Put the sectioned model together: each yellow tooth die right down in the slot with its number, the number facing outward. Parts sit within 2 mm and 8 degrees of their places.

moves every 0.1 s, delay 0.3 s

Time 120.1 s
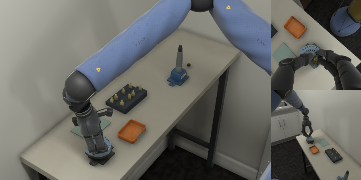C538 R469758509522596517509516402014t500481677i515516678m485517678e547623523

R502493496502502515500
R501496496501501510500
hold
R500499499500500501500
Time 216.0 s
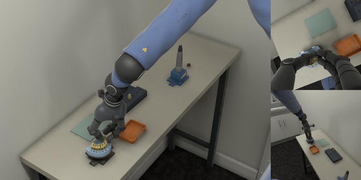C538 R473760519480597514589511545009t500483677i515514677m485516677e571606535

R500497498t500499500i500502501m500499500
R500495499499500500500
R500493499498500500500i500502501m500501501
R500491500494500500500i500502501
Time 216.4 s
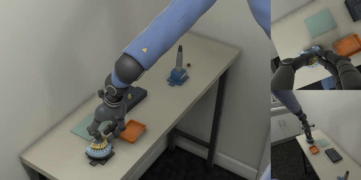C538 R473760519480597514589511545011t500482677i515514677m485517677e571606535

R501490501490501500500
R503492503486501499500i500501500
R503495503485501499500e519516537
R502497502490501500500
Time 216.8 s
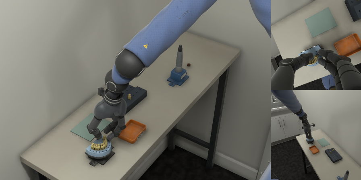C538 R473757519480598508589514543013t500481677i515516678m485518678e576607542

hold
hold
hold
R503499499
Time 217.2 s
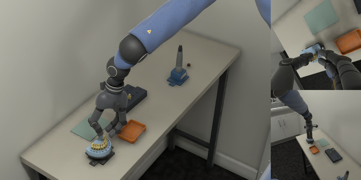C538 R474755520481598492590521539014t500481677i515517678m485518678e582611552

R507499500
R507499500
R505499499
R502500499
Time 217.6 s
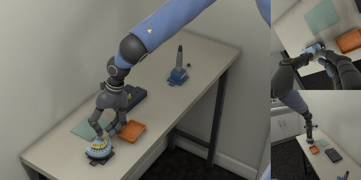C538 R475755520481598492590521539014t500481677i515517678m485518678e583610552

R501501499
R500502499
R500502499
R500503499
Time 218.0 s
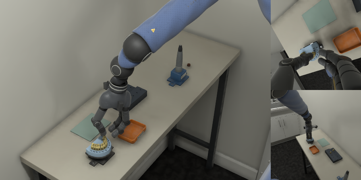C538 R476756520480598492590521539014t500481677i515517678m485518678e584610553

R500504498
R500506499
R501508499
R501509499
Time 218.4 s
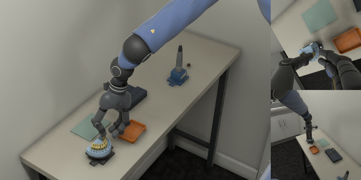C538 R476757520480598492590521539014t500481677i515517678m485518678e583611553

R501509499
hold
R501506498
hold
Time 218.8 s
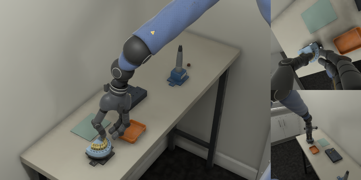C538 R476758520480598492589522539014t500481676i515517678m485518678e583612554

hold
hold
R502503497
R502492497501502498500
R502481499501505498500t500500501e504489492
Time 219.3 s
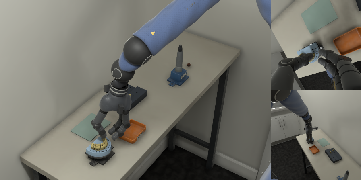C538 R476759520479597492589522539013t500481676i515517678m485518678e583613554

R502479504501516498500e506490494
R504485510501526498500e504495498
R504492514501530498500e501500501
R503495516501531498500e498501501
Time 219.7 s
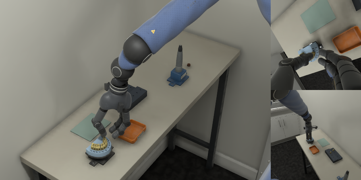C538 R477754521480598494592521533014t500481677i515517678m485518678e585609552

R503497516501532498500e496503501
R503497515501532498500e496504501
R504497515500531498500e495505501
R504497516500531498500e494506502
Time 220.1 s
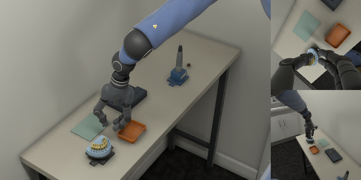C538 R479751528482598503598518489014t500481677i515517678m485518678e585609552

R504498516500532498500e493507502
R503499516500531498500e493508503
R503498516500531498500e493509504
R504498516500531498500e494510506
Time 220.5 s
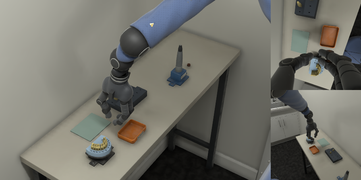C538 R481750536488599510582515444014t500481677i515517678m485518678e584611553

R504499516499531498500e494511507
R504499517499531499500e495512508
R504499517499531499500e496513509
R504499517499532499500e496514510
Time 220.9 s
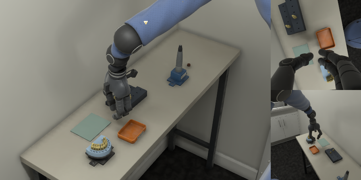C538 R483750543496599512548513413014t500481677i515517678m485518678e582614556

R504499517499531499500e497515511
R504499517499531499500e499515512
R504499517499531499500e500516513
R504499517498531500500e502515515
